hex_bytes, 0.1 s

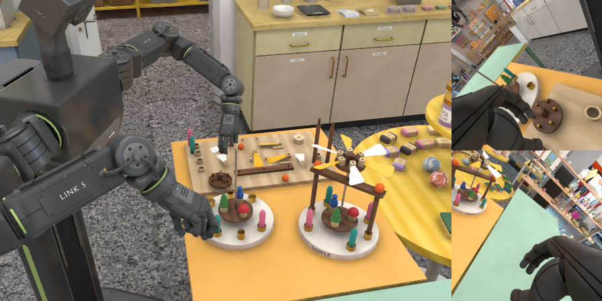R -64 575 588, 0 100 0, 100 0 -9, 30, tips 12 18 104, 20 61 105, 6 60 105, -8 34 55, -18 33 50. L -7 789 1197, 1 100 -1, 16 1 99, 28, tips 12 -19 105, 20 -60 105, 6 -60 105, -8 -34 55, -18 -33 50. Base. Camera 909, 0 56 83, 100 1 0

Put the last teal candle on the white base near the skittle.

800800800800800800A0B8008008008008008008008008008008008008008008008DC8C57F07FF8047CFA57800800800800800800800800800800800800800800800800800800
